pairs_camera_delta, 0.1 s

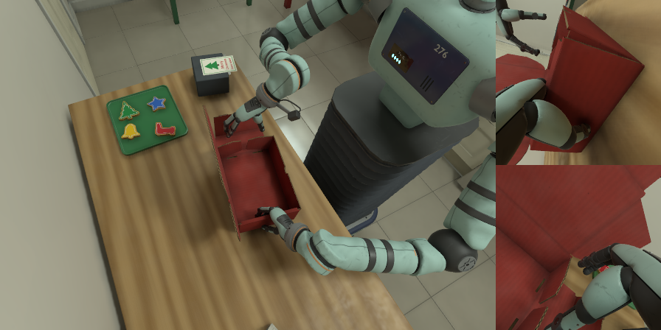R -6 -94 786, -6 48 87, -98 16 -15, 81, tips 13 -8 104, 17 88 105, 3 86 106. L 43 159 755, -50 40 77, 36 90 -23, 5, tips 12 -36 102, 18 -52 105, 3 -56 105. Base. Camera 759, 5 -48 -87

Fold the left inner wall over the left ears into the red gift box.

R: position x=+0 y=+0 z=+0 thumb thumb_x=+0 thumb_y=-2 thumb_z=-1 index index_x=+0 index_y=+1 index_z=+0 middle middle_x=+0 middle_y=+3 middle_z=-1 | L: position x=-1 y=+2 z=+2 rotation rx=+0.0 ry=-0.3 rz=+0.2 grip=-5 thumb thumb_x=+2 thumb_y=-9 thumb_z=-4 index index_x=-1 index_y=+7 index_z=-3 middle middle_x=+0 middle_y=+3 middle_z=-1
